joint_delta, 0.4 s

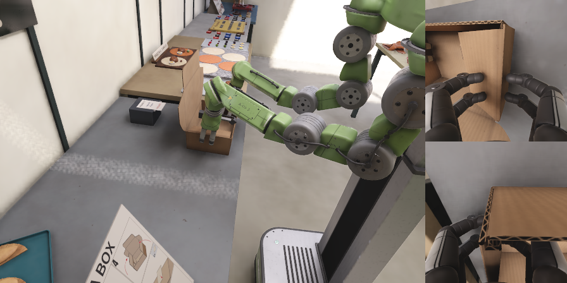R joints 30 -19 66 56 41 -111 -81, 484 -408 10, 23 -3 -97, 6 100 -1, 4, tips 19 -12 131, 18 8 130, -18 7 129, -18 -14 130. L joints -31 8 64 30 48 -106 -30, 530 -144 73, 8 -34 -94, 10 94 -33, 33, tips 19 22 131, 18 -27 131, -18 -24 131, -18 23 130. Torso joints 659. Base. Camera 471 764 697, 4 -81 -58, -99 -9 7

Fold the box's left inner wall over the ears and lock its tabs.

R497501501499499497502496t500516488i500482487m500485490r500517491 L499494496503491506497503t500500500i500498506m500500500r500500500 B500500500
